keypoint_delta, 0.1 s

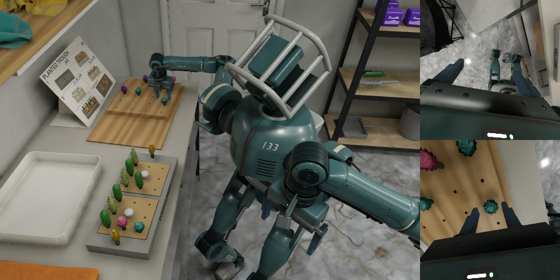R -210 879 1317, 4 98 17, 96 0 -28, 50. L 182 608 397, 0 100 0, -70 0 71, 110. Base. Camera 960, 1 66 75, 100 -2 0

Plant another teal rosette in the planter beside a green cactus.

R501516500499500500499500500 L500500500 B500500500
